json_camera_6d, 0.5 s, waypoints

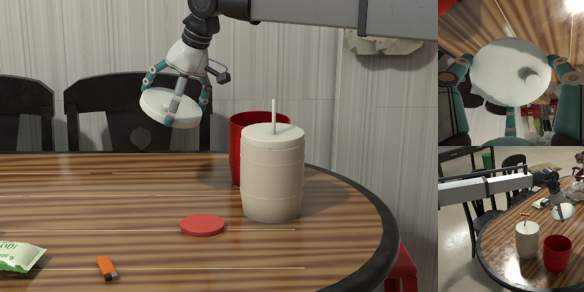R -100 -89 1559, -34 81 48, -83 -2 -55, 129, tips 0 -74 147, 62 35 148, -63 35 147. Camera 630, 0 -95 -32
{"arm": {"position": [-0.100, -0.089, 1.559], "rotation": [0.440, 0.583, -0.683, -0.832, -0.020, -0.554], "gripper": 0.129, "thumb": [0.000, -0.074, 0.147], "index": [0.062, 0.035, 0.148], "middle": [-0.063, 0.035, 0.147]}}

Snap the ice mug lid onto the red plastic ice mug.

{"arm": {"position": [0.026, -0.115, 1.626], "rotation": [0.311, 0.621, -0.719, -0.892, -0.069, -0.446], "gripper": 0.114, "thumb": [0.000, -0.043, 0.149], "index": [0.024, 0.012, 0.147], "middle": [-0.023, 0.011, 0.147]}}
